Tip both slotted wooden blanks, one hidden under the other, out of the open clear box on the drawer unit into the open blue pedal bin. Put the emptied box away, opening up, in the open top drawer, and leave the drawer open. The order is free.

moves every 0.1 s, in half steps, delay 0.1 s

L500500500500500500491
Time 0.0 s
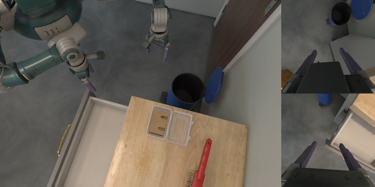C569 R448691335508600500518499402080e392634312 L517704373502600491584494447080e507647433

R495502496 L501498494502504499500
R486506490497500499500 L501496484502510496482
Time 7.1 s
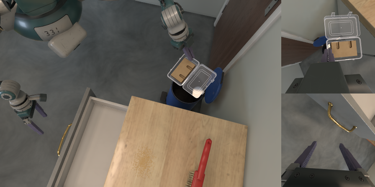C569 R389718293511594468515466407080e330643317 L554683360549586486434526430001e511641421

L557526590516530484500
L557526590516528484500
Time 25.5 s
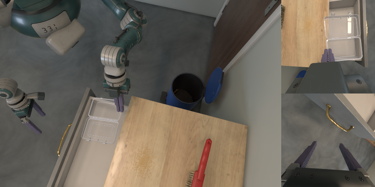C569 R390713293511594468515466407080e331638316 L477680299499591459402507519001e492647374

L456568503507510514500
L471582500504508509500
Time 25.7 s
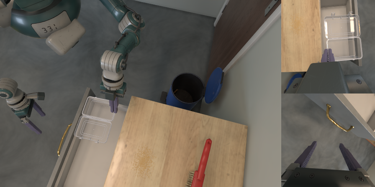C569 R390713293511594468515466407080e331638317 L471686300491592463403500524001e490649373

L487594499503504505500
L496598501
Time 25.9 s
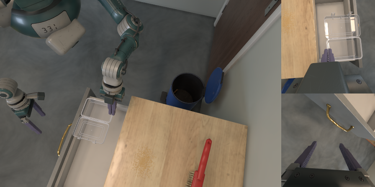C569 R389713293511594468515466407080e331638317 L469695300487593464404497526001e488653373

L499600498
L499600498
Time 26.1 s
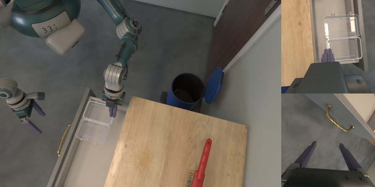C569 R390713293511594468515466407080e331638317 L469706300487593465404496526001e487658374

L500590500
L500576500
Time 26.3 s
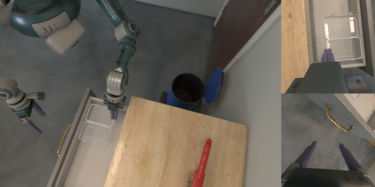C569 R389713293511594468515466407080e331638317 L469716300487593465404496526001e485662375

L502558499
L500540500
